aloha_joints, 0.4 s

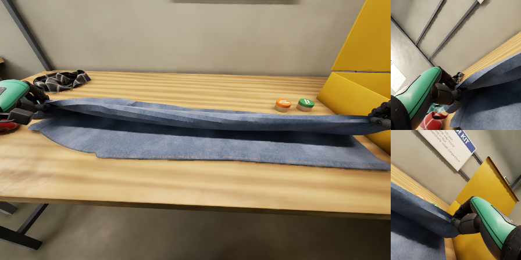R joints 141 123 -111 134 -146 36 -136, 520 -468 922, 66 -17 -73, 72 -12 69, 0, tips 17 47 122, 17 59 126, 3 51 124, -12 50 122, -28 51 109. L joints 99 94 -81 117 17 -35 74, 636 432 904, 65 14 -75, -74 -9 -66, 0, tips 17 -44 123, 16 -59 126, 4 -54 125, -12 -50 121, -28 -52 109. Torso joints 96. Base. Head -2 20. Camera 245 -3 1126, 77 -3 -64, -3 -100 1
[1.735, 1.636, -1.420, 2.051, 0.298, -0.609, 1.294, 0.00, 0.017, -0.044, 0.123, 0.016, -0.059, 0.126, 0.004, -0.054, 0.125, -0.012, -0.050, 0.121, -0.028, -0.052, 0.109, 2.456, 2.142, -1.938, 2.343, -2.543, 0.623, -2.374, 0.00, 0.017, 0.047, 0.122, 0.017, 0.059, 0.126, 0.003, 0.051, 0.124, -0.012, 0.050, 0.122, -0.028, 0.051, 0.109, 0.096, 0.000, 0.000, 0.000, -0.034, 0.350]

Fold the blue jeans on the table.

[1.727, 1.654, -1.430, 2.063, 0.268, -0.604, 1.322, 0.00, 0.019, -0.071, 0.108, 0.019, -0.037, 0.117, 0.005, -0.047, 0.121, -0.012, -0.050, 0.121, -0.028, -0.052, 0.109, 2.417, 2.170, -1.903, 2.362, -2.498, 0.627, -2.411, 0.00, 0.019, 0.072, 0.108, 0.020, 0.037, 0.117, 0.004, 0.047, 0.121, -0.012, 0.050, 0.122, -0.028, 0.051, 0.109, 0.096, 0.000, 0.000, 0.000, -0.034, 0.352]
